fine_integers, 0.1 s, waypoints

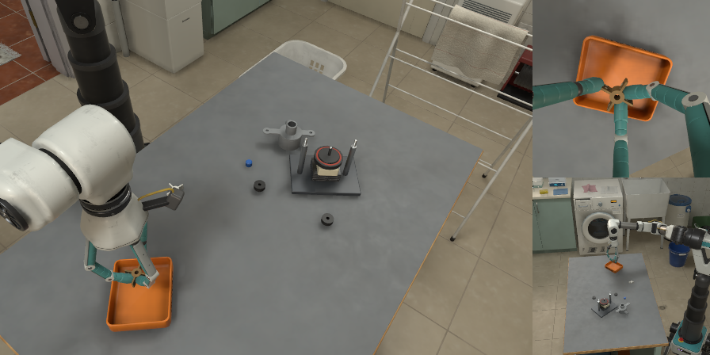R 12 -712 80, 0 0 -100, -48 -88 0, 17, tips 0 -28 199, 7 4 199, -8 4 199. Base. Camera 64 -1062 706, 27 59 -76, 94 -34 7
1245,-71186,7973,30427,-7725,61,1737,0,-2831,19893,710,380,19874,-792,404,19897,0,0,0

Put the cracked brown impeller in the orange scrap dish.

1363,-71025,2645,31076,-4555,81,180,-100,-1140,19490,-404,-820,19268,426,-612,19361,1,1,1
